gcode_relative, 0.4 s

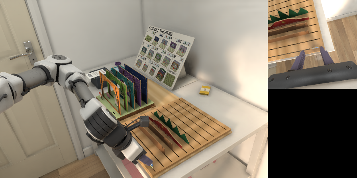R 622 -100 72, 51 1 -86, 1 -100 -1, 48. Base. Camera 408 -507 591, 39 77 -50, 86 -50 -9

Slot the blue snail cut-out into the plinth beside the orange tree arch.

G91 G1 X-0.8 Y-6.0 Z-2.8
